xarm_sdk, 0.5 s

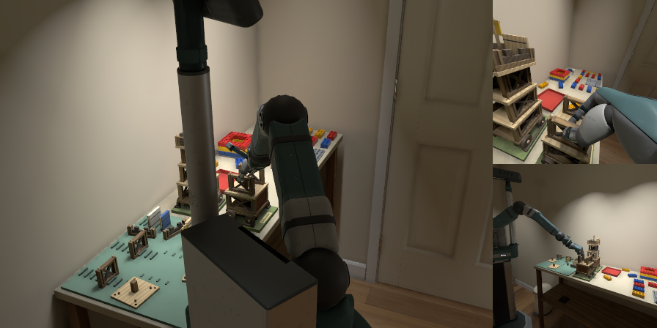R 368 667 175, -23 50 -84, 89 46 3, 2, tips 16 35 124, 16 58 126, 7 45 63. Base. Camera -460 -535 931, 52 74 -44, 81 -59 -3
arm.set_servo_cartesian([367.8, 666.6, 174.9, 177.7, -33.1, 118.8])
arm.set_gripper_position(19)
arm.move_thumb(16.2, 34.5, 124.3)
arm.move_index(15.9, 58.0, 126.2)
arm.move_middle(6.5, 45.3, 62.5)
base.move(0.0, 0.0, 0.0)

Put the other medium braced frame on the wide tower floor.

arm.set_servo_cartesian([367.8, 666.9, 173.5, 177.8, -33.1, 118.8])
arm.set_gripper_position(94)
arm.move_thumb(16.0, 29.0, 124.3)
arm.move_index(14.8, 64.7, 125.5)
arm.move_middle(6.5, 44.2, 67.9)
